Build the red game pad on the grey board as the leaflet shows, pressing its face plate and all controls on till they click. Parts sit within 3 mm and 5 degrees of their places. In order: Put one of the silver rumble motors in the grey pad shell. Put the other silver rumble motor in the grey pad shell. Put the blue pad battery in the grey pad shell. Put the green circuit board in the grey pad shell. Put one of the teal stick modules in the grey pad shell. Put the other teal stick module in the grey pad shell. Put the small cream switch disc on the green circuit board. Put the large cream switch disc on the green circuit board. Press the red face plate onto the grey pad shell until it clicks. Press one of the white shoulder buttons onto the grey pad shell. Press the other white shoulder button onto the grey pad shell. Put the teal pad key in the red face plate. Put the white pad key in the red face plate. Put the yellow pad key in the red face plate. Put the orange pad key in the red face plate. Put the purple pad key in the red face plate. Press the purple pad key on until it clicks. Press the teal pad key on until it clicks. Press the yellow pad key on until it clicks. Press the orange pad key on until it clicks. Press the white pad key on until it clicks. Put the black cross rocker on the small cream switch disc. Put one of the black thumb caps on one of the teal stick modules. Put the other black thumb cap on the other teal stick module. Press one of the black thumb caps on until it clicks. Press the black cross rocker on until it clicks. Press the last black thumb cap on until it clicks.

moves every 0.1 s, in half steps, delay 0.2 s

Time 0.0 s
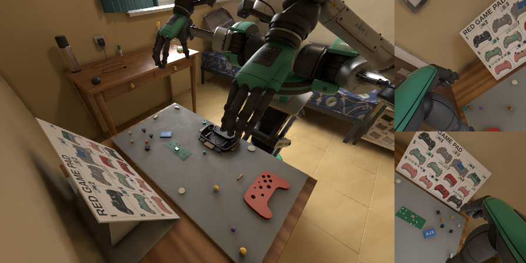C542 R476554404500600499430499429096t515488623i521606624m504606625r487607622l472604602e477547496 L520553320500600500570500571096t515512623i521394624m504394625r487393622l472396602e611546328

hold
B497503501
B490512505
B482521508
B478525509
B479523509
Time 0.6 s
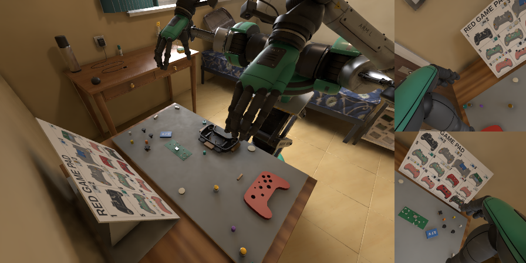C542 R479555403501600499430500428096t515488623i521606624m504606625r487607622l472604602e479547495 L524553320501600500570499572096t515512623i521394624m504394625r487393622l472396602e615546328

B486516507
hold
L484504502
hold
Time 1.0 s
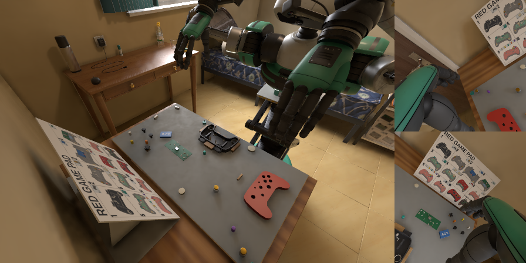C542 R495553400499600499432499427096t515488623i521606624m504606625r487607622l472604602e491547491 L542552317499600500568501574096t515512623i521394624m504394625r487393622l472396602e630546328

hold
hold
hold
hold
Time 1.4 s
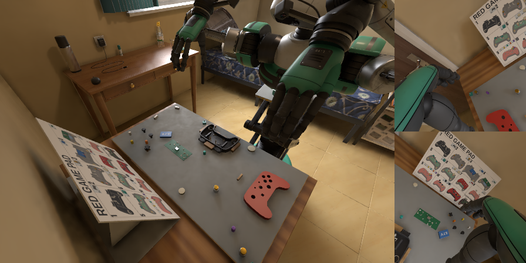C542 R493554400500600499432499427096t515488623i521606624m504606625r487607622l472604602e490547491 L539553317500600500568500573096t515512623i521394624m504394625r487393622l472396602e630546328

hold
hold
hold
R502502500e497510496 L502504500e494516497
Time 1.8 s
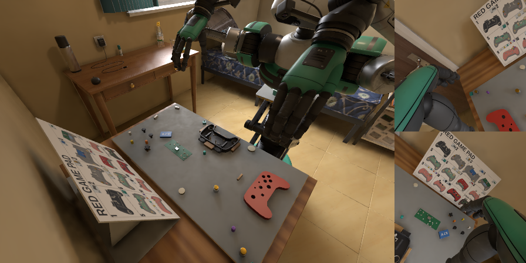C542 R493554400500600499432499427096t515488623i521606624m504606625r487607622l472604602e491547491 L539553317500600500568500573096t515512623i521394624m504394625r487393622l472396602e631546328

R498518498e488540480 L498520498e475554493
R497540496502500498500e482566471 L494540497e459588489
R495550495e480578469 L494550497502500498500e453602488
R498542498e480580465 L498544498e451600492
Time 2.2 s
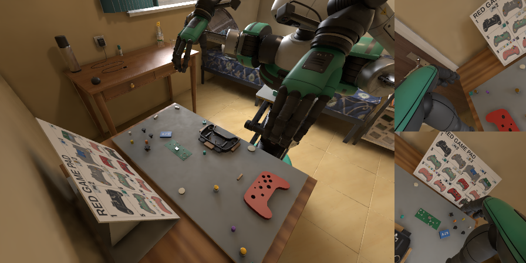C542 R493557400500600499432499427096t515488623i521606624m504606625r487607622l472604602e489550489 L540556317500600500568500574096t515512623i521394624m504394625r487393622l472396602e628551327

R504524503e482566467 L502524502498500500500e452580496
R507506507498500502500e489538476 L507502507e462552501
R505496507e496516487 L507492507e475524505
Le489504505
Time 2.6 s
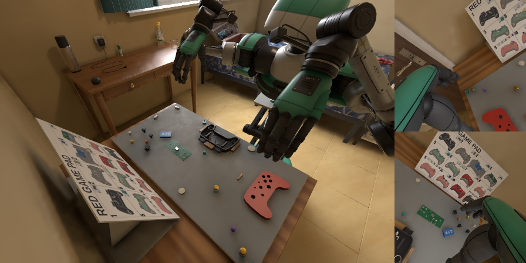C542 R493565399501600500432500427096t515488623i521606624m504606625r487607622l472604602e485566482 L539564317500600500568500574096t515512623i521394624m504394625r487393622l472396602e618572325

hold
hold
L498502498
Li499500500m500504500
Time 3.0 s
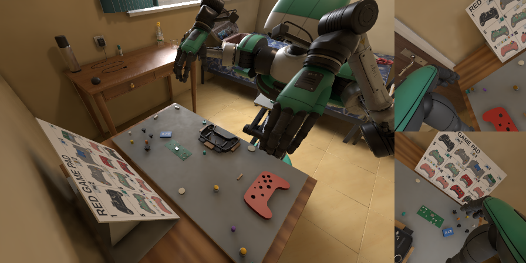C542 R493564400500600499432499427096t515488623i521606624m504606625r487607622l472604602e485569481 L540563317500600500568500574096t515512623i521394624m504394625r487393622l472396602e615575326

Li498500500m500524497r500516501l500505502
Li496500500m501551480r500543492l502529507
Li495500500m502555456r502562465l506558491
Lm502535456r503549448l507559464
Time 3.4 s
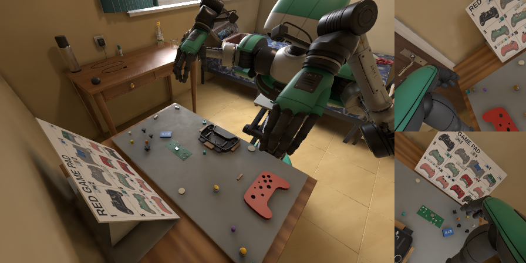C542 R493564400500600499432499427096t515488623i521606624m504606625r487607622l472604602e485569481 L540563317500600500568500574095t515512623i520394624m504409624r487402622l472399604e615575326

Lm501513473l505534455
Lr501504479l501507468
Lm500501495l500499486
Lr500499495l500500494
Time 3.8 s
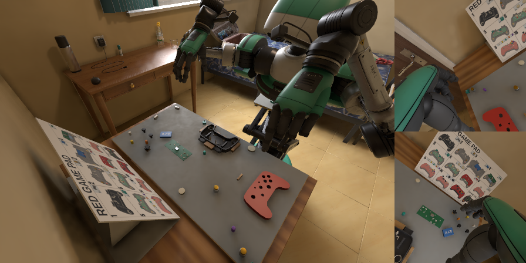C542 R493564400500600499432499427096t515488623i521606624m504606625r487607622l472604602e485569481 L540563317500600500568500574071t515512623i515396624m506455579r490460575l479462574e615575326

Ri499500500m500496500
Ri497500500m500476497r500484501l500495502 Lr500500498
Ri496500500m501449480r500456492l502471507
Ri495500500m502445456r502438465l506442491
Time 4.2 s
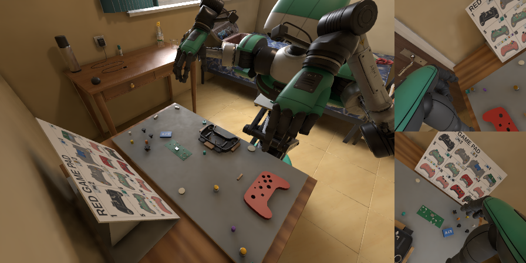C542 R493564400500600499432499427096t515488623i521606624m504604625r487606622l472604602e485569481 L540563317500600500568500574071t515512623i515396624m506456575r490460566l478461560e615575326

Rm502465456r503452448l507441463
Rm501487473r503478457l505466455
Rl501493468
Rm500499495l500501487
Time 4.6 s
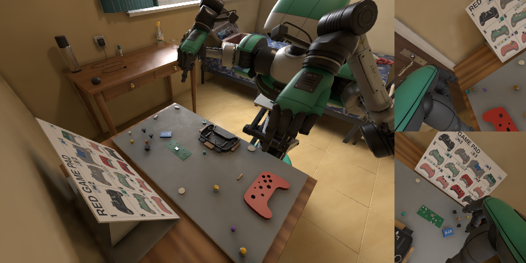C542 R493564400500600499432499427072t515488623i515605624m506545582r490541580l479540583e485569481 L540563317500600500568500574071t515512623i515396624m506456574r490460567l478461560e615575326

Rr500500496l500500494
hold
R502500500
R504502499500498498500
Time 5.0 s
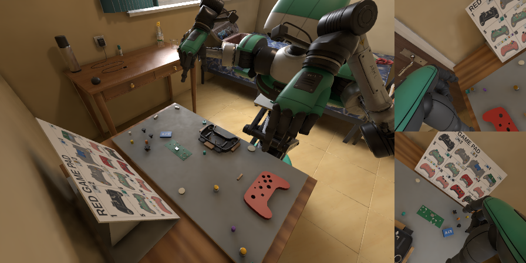C542 R493564400500600499432499427072t515488623i515605624m506544575r491540569l479539561e485569481 L540563317500600500568500574071t515512623i515396624m506456574r490460567l478461560e615575326

R509506495499496494500
R515510492497492490500e501502506
R524512489498490486500e501500510
R532514488497490479500e501502510
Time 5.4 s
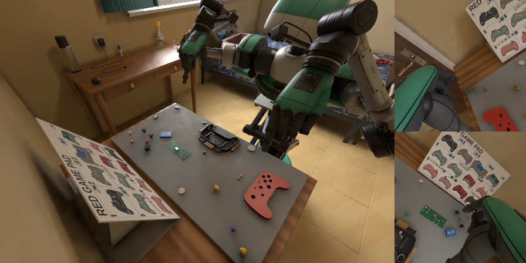C542 R494565399502600499433500426072t515488623i515605624m506544575r491540567l478539559e485569481 L540563317500600500568500574071t515512623i515396624m506456574r490460567l478461560e615575326

R538516487495488473500e501508510
R544518486494486469500e501512510
R550516486491484464500e502512512
R558512487491484459500e502514516
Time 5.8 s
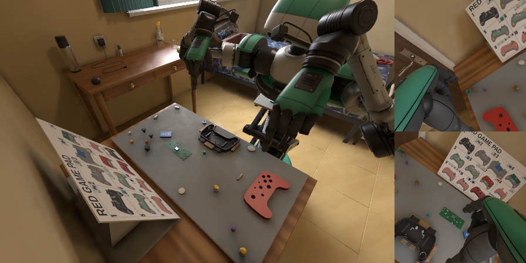C542 R501568396517598497440508420072t515488623i515605624m506544575r491540567l478539559e485570482 L540563317500600500568500574071t515512623i515396624m506456574r490460567l478461560e615575326

R566504488490486450500e502514514
R570496489489488444500e504512519
R570486491490490438500e504514519
R568472491489494432500e505512521
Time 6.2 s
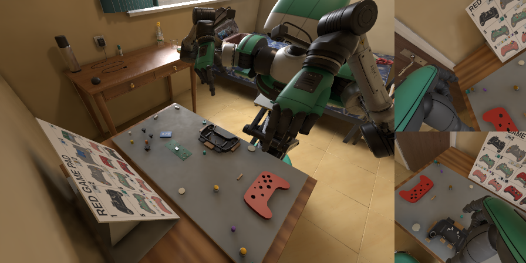C542 R515571393546588495454519413072t515488623i515605624m506544575r491540567l478539559e485572485 L540563317500600500568500574071t515512623i515396624m506456574r490460567l478461560e615575326

R562458492489498426500e507512523
R551444493492502420500e507512523
R536430491493506416500e507514523
R514422488496510411500e509510527
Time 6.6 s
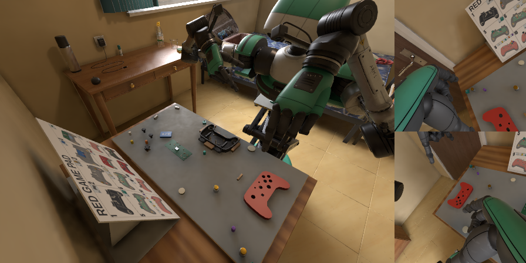C542 R533562391587549493474533409072t515488623i515605624m506544575r491540567l478539559e486575489 L540563317500600500568500574071t515512623i515396624m506456574r490460567l478461560e615575326

R490416483500516407500e510506532
R462420479503522404500e511510528
R433426473507526400500e511512528
R405438469513528397500e511510526
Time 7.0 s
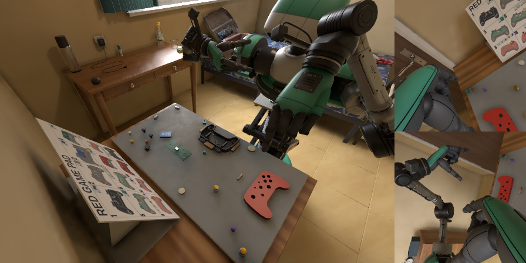C542 R534542388597485483492544410072t515488623i515605624m506544575r491540567l478539559e488577495 L540563317500600500568500574071t515512623i515396624m506456574r490460567l478461560e615575326

R385456467518530393500e510506519
R369478465522528392500e508506517
R359502466524526390500e505506509
R359524467527522389500e503506506
